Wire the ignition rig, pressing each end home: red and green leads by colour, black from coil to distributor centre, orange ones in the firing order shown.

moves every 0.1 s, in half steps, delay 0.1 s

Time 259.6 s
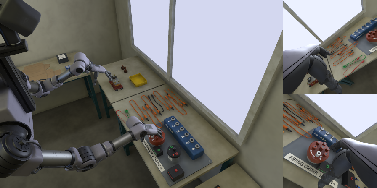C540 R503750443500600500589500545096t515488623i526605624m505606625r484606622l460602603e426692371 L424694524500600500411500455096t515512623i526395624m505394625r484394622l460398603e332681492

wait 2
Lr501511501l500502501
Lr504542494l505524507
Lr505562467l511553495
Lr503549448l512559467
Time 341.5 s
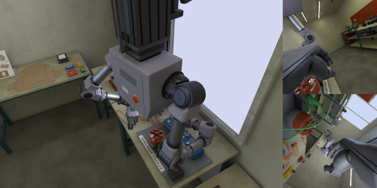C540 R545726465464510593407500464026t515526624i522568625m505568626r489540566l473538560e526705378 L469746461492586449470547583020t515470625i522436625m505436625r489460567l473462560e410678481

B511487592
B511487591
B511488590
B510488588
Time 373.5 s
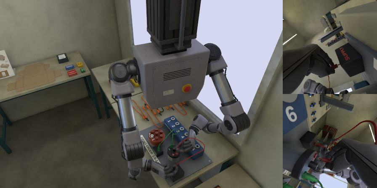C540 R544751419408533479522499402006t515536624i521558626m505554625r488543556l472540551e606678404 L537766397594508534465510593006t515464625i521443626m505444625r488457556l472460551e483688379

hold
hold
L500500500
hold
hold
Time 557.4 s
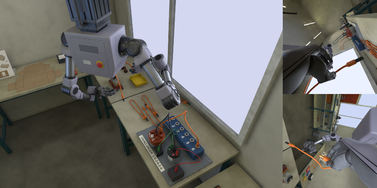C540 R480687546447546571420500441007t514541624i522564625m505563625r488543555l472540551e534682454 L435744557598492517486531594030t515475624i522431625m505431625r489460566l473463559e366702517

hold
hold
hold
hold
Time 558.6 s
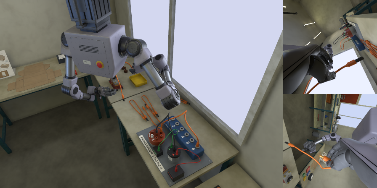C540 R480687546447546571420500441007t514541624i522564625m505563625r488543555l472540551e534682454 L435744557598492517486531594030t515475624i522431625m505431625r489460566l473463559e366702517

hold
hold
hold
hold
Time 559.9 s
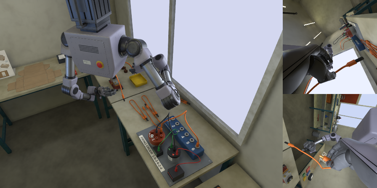C540 R480687546447546571420500441007t514541624i522564625m505563625r488543555l472540551e534682454 L435744557598492517486531594030t515475624i522431625m505431625r489460566l473463559e366702517

hold
hold
hold
hold
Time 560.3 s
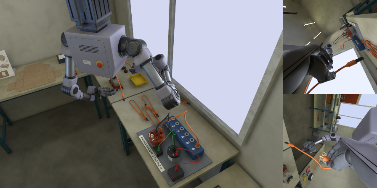C540 R480687546447546571420500441007t514541624i522564625m505563625r488543555l472540551e534682454 L435744557598492517486531594030t515475624i522431625m505431625r489460566l473463559e366702517

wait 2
L508512497503500503500
L518526494506502505500
L526540494511502509500
L529544494511502512500
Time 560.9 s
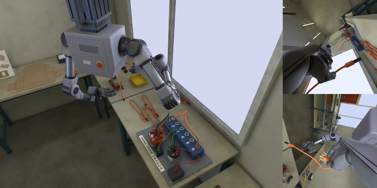C540 R480687546447546571420500441007t514541624i522564625m505563625r488543555l472540551e534682454 L436746556598493517486529595030t515475624i522431625m505431625r489460566l473463559e368702517

L531544492511502512500
L532536493511502509500
L533520499506502505500
L531506503
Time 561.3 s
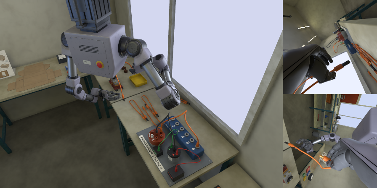C540 R480687546447546571420500441007t514541624i522564625m505563625r488543555l472540551e534682454 L443755554599499515485520597030t515475624i522431625m505431625r489460566l473463559e372704520

L527498505
L519498503
L509498502
hold
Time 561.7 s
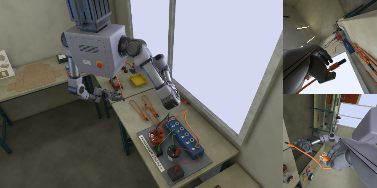C540 R480687546447546571420500441007t514541624i522564625m505563625r488543555l472540551e534682454 L448755555599500515486520597030t515475624i522431625m505431625r489460566l473463559e376704521

hold
Lt500499500i500501500m500501500
Lt500496500i500504500m500504500
hold
Lt500496500i500504500m500504500
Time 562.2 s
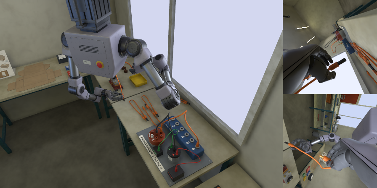C540 R480687546447546571420500441007t514541624i522564625m505563625r488543555l472540551e534682454 L448755555599500515486519597025t515473624i522433625m505433625r489460566l473463559e376704521

Lt500497500i500504500m500504500
Lt500497500i500504500m500504500
Lt500497500i500504500m500504500
Lt500497500i500504500m500504500
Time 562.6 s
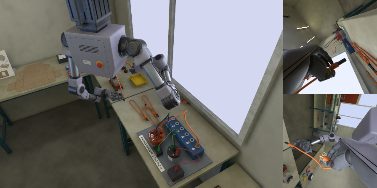C540 R480687546447546571420500441007t514541624i522564625m505563625r488543555l472540551e534682454 L448755555599500515486519597017t515470624i522437625m505438625r489460566l473463559e376704520

Lt500497500i500504500m500504500
Lt500501500i500499500m500505500
Li500499500m500505500
Lt501494499i500504499m500501499
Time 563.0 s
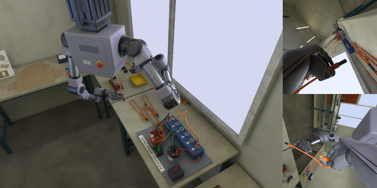C540 R480687546447546571420500441007t514541624i522564625m505563625r488543555l472540551e534682454 L448755555599500515486519597014t515470624i522439625m505443626r489460566l473463559e376704520

Lt502484495i499509497m500504497r500500498l500500498
Lt501483495r500500497
Lt501483495i499509497m500507497r500500497l500500497
Lt502483494r500500497
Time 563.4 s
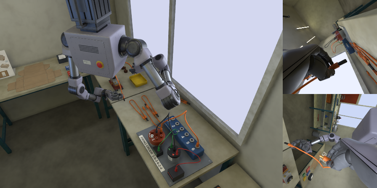C540 R480687546447546571420500441007t514541624i522564625m505563625r488543555l472540551e534682454 L448755555599500515486519597010t515467624i522441625m505443625r489460564l473463557e376704520

Li499510497r500500497l500500498
Lt502483494m500508496r500500497l500500498
Lr500500497l500500498
hold
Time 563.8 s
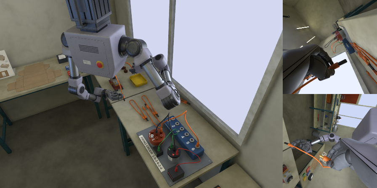C540 R480687546447546571420500441007t514541624i522564625m505563625r488543555l472540551e534682454 L448755555599500515486519597010t515466624i522441625m505443625r489460560l473463555e376704520

Lr500499498l500499498
Rt505529486i499484495m500486494 L501498498
R493508496505500504500t505528487i499485495 L501486493502498501500
R488520490509502508500t504526487i499486495m500487494 L500474484505496504500t502484495r500499499l500499499
R480532480514504512500t504525488 L498458472508492507500
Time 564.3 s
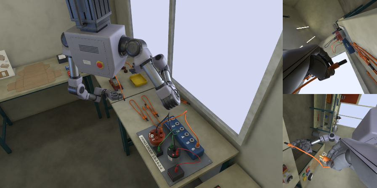C540 R479688546447545572420500440008t514541624i522564626m505563625r488543555l472540551e533683453 L449754555599500515485519597010t515466624i522441625m505443625r488459557l473462553e376704519

R477538472518508513500t504525489i499487496m500488495 L499446465510490506500
R473540467520510514500t504525489 L497436461510488506500t502481493i499511496m500509496r500499499l500499499
R473540464522512514500t504524489 L497430461512488508500t503478492i499512495m500510495
R476538461521514513500 L499430462511488509500i499513495r500499499
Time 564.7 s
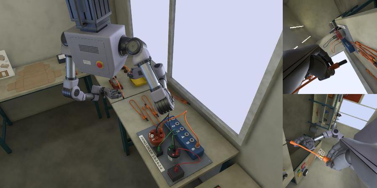C540 R476693542447534578418499443008t513541624i522564625m505563625r488543555l472540551e522679441 L448746550598503520480513597010t515467624i522441625m505443625r488458557l472461552e371699504

R479532463518514510500t504524490 L497436466509490508500
R483526467515512507500 L498446472508490507500
R485520471513510506500 L498454477506492505500
R488516477510508503500 L500464482505494504500
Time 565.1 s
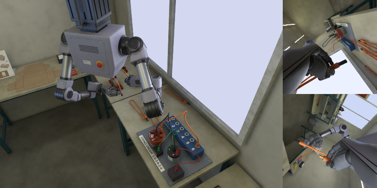C540 R471701534453516587412500452008t513541624i522564625m505563625r488543555l472540551e508674429 L448731542595509529470504595009t515466624i521441625m505443625r488457556l472460551e367689489

R492512482507508504500 L499472486503496503500t502484495i499509497m500507497
L498486493503498500500
hold
L502500501
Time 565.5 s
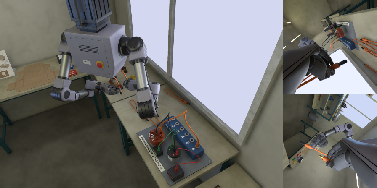C540 R469703530457510590410500457008t513541624i522564625m505563625r488543555l472540551e500670425 L447725539594510533467500594010t515467624i522441625m505443625r488457556l472460551e366684483

R500500500 L502500501500500500500
L500500500
hold
B500500497
B502499492
B504498486
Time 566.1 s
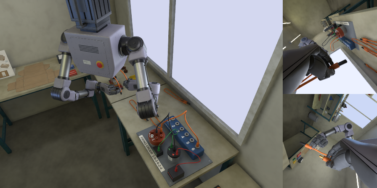C540 R469703530457510590410500457008t513541624i522564625m505563625r488543555l472540551e500670425 L448725539594510533467500594010t515467624i522441625m505443625r488457556l472460551e366684483

B506497480
B507497473
B508496466
B510495459
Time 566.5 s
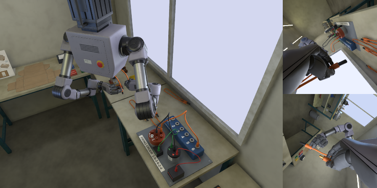C540 R472703530462510592407500462008t513541624i522564625m505563625r488543555l472540551e498670423 L451725540596510528472500596010t515467624i522441625m505443625r488457556l472460551e367684488

B512494454
B514494448
B515493442
B515492439
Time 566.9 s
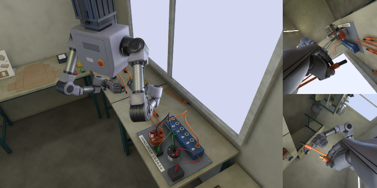C540 R479703528474510596403500474008t513541624i522564625m505563625r488543555l472540551e490670419 L459725541598510515485500599010t515467624i522441625m505443625r488457556l472460551e369684501

B517491433
B518490429
B519490424
B520490421
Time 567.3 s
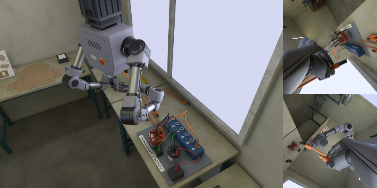C540 R488703524493510599400500493008t513541624i522564625m505563625r488543555l472540551e479670415 L471725541599510497503500600010t515467624i522441625m505443625r488457556l472460551e375684518

B521489417
B521489416
B521488415
B522488410
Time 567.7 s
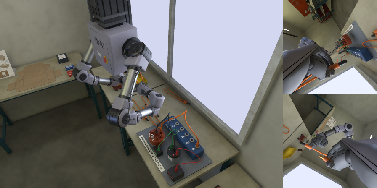C540 R498703517516510598401500516008t513541624i522564625m505563625r488543555l472540551e464670413 L485725537596510474526500597010t515467624i522441625m505443625r488457556l472460551e386684537

B523488408
B523488409
B523488408
B523487408
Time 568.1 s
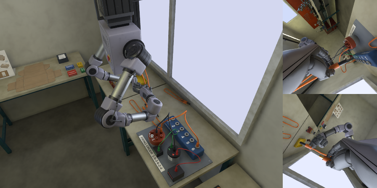C540 R506703507540510591408500540008t513541624i522564625m505563625r488543555l472540551e448670415 L499725530586510451550500587010t515467624i522441625m505443625r488457556l472460551e404684554

B522488410
B522488412
B522489413
B521489417
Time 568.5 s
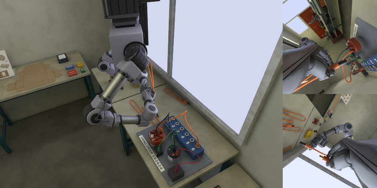C540 R513703495562510578422500562008t513541624i522564625m505563625r488543555l472540551e432670421 L511725518571510430570500571010t515467624i522441625m505443625r488457556l472460551e425684567

B521489417
B520489421
B519490425
B518491430
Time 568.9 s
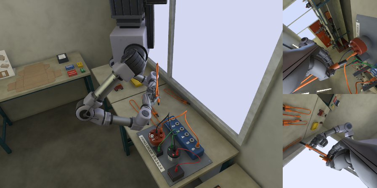C540 R515703483578510561439500579008t513541624i522564625m505563625r488543555l472540551e420670429 L520725506553510415585500553010t515467624i522441625m505443625r488457556l472460551e447684573

B517492433
B516492437
B514493443
B513493448
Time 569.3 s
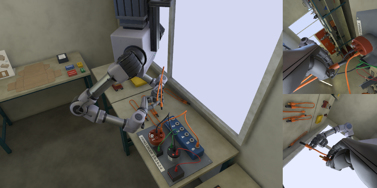C540 R516703473589510545454500589008t513541624i522564625m505563625r488543555l472540551e411670438 L524725495536510407593500536010t515467624i522441625m505443625r488457556l472460551e466684574

B512494454
B510495461
B508496467
B506497474
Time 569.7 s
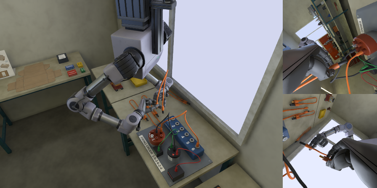C540 R514703465594510533467500594008t513541624i522564625m505563625r488543555l472540551e407670446 L526725486523510403597500523010t515467624i522441625m505443625r488457556l472460551e479684573

B505498480
B504499487
hold
hold
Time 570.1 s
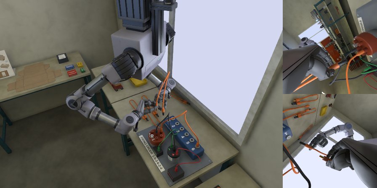C540 R513703463596510527473500596008t513541624i522564625m505563625r488543555l472540551e405670449 L526725482517510402599500517010t515467624i522441625m505443625r488457556l472460551e484684572

hold
hold
R497510500501502498500 L520504498500496500500
R494520500501506498500 L542510497500492500500
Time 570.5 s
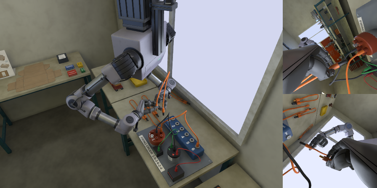C540 R513703463596510527473500596008t513541624i522564625m505563625r488543555l472540551e405670449 L526725482517510402599500517010t515467624i522441625m505443625r488457556l472460551e485684572

R493532499504510498500 L571514495498488499500
R493538499505512497500 L586518495500484497500t502483495i499510497m500508497
R490542499504512495500 L596518493501480498500t502481493i499511496m500509496
R487546502504512495500 L600520494501480498500t503478492i499513496m500510495
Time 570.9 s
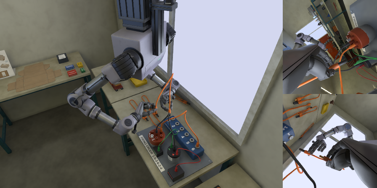C540 R512708462597508521479498598008t513541624i522564625m505563625r488543555l472540551e405671455 L539728481524509403597500524010t515466624i522441626m505443625r488457556l472460551e492689573

R487548502505514497500 L603522491500480500500t503477491i499514495m500511495
R490548502505516497500 L604522489501478498500
R487548502503516497500 L602522482501478498500
R486550501504516495500 L597522470500478500500
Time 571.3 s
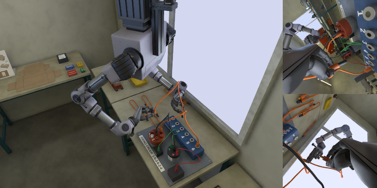C540 R510718462599505512488495599008t513541624i522564625m505563625r488543555l472540551e408672463 L560732480537509408593499537009t515466624i521441626m505443625r488457556l472460551e505696572

R486552504504516495500 L584522448499482502500
R486554504504516495500 L570524428499486502500
R485558505504516498500 L547530411500498503500
R486562504504516498500 L524536407500512503500
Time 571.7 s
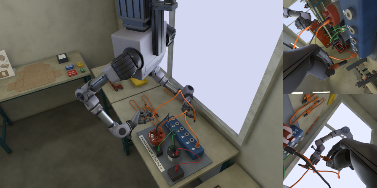C540 R507728462600501501499492600008t513541624i522564625m505564626r488543555l472540551e411674470 L579737471548508413588500548009t514466624i521441626m505443625r488457556l472460551e515702562

R488562505503514500500 L498540422502524504500
R490562505503514500500 L478544439503528505500
R493554505502512501500 L466542463506526505500
R497546503502510501500 L464538474506524505500
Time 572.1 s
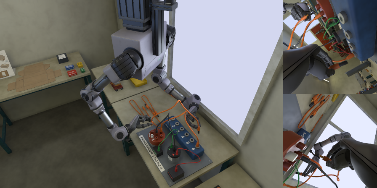C540 R504741463599500490510490599008t513541624i522564625m505564626r488543555l472540551e417679474 L579745454536510407593502537009t514466624i521442626m505443625r488457556l472460551e526706546

R502538501500508503500 L469530484505518507500
R503530500499506502500 L478522489503512505500
R500518500 L485514495503508503500t503480493i499512496m500510495
Lt502484495i499510497m500508497
